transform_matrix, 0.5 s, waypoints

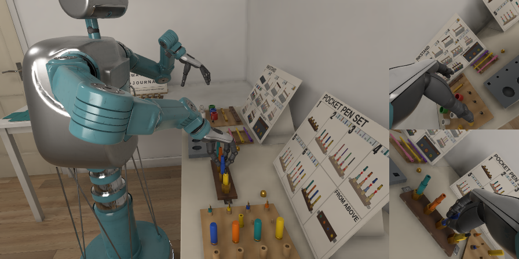R 468 -224 74, 6 1 -100, 97 23 6, 6, tips 16 36 123, 24 53 125, 6 61 125. L 409 238 225, 0 0 -100, -100 0 0, 96, tips 15 12 123, 21 -106 124, 4 -106 125. Base. Camera 388 -909 492, 0 92 -40, 100 -3 -7
right matrix: -0.233 0.971 0.057 0.468 0.972 0.233 0.013 -0.224 -0.001 0.058 -0.998 0.074; gripper: 0.006; thumb: 0.016 0.036 0.123; index: 0.024 0.053 0.125; middle: 0.006 0.061 0.125
left matrix: -0.001 -1.000 0.001 0.409 -1.000 0.001 0.001 0.238 -0.001 -0.001 -1.000 0.225; gripper: 0.096; thumb: 0.015 0.012 0.123; index: 0.021 -0.106 0.124; middle: 0.004 -0.106 0.125
base: 0.000 0.000 0.000

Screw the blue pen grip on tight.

right matrix: 0.756 0.653 0.047 0.472 0.655 -0.754 -0.055 -0.224 -0.001 0.073 -0.997 0.074; gripper: 0.000; thumb: 0.017 0.050 0.119; index: 0.022 0.047 0.122; middle: 0.006 0.052 0.122
left matrix: 0.001 -1.000 0.001 0.410 -1.000 -0.001 0.000 0.239 0.000 -0.001 -1.000 0.225
